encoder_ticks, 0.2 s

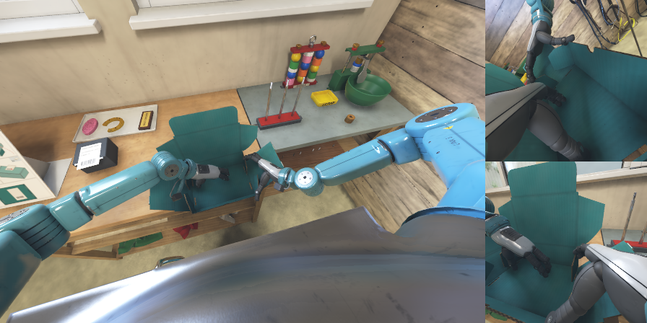R joints 67 53 -124 118 142 38 -17, 362 -113 63, 7 69 -72, 100 -3 6, 96, tips 18 -37 105, 21 130 107, 4 130 108. L joints 52 28 -82 89 68 -42 -35, 408 20 15, 12 -1 -99, -5 100 -2, 96, tips 15 10 123, 21 -106 124, 4 -104 125. Torso joints 416. Base. Head -15 57. Camera 99 -18 609, 52 -14 -84, -27 -96 0
2813,2654,636,3388,3658,2483,1855,96,18,-37,105,21,130,107,4,130,108,2636,2361,1119,3056,2827,1574,1653,96,15,10,123,21,-106,124,4,-104,125,416,0,0,2048,1872,2699

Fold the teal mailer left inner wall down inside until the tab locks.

2783,2643,652,3356,3605,2498,1875,96,0,-29,110,21,129,108,5,130,108,2634,2352,1112,3032,2835,1569,1640,96,16,7,124,21,-107,124,5,-103,127,414,0,0,2048,1872,2699
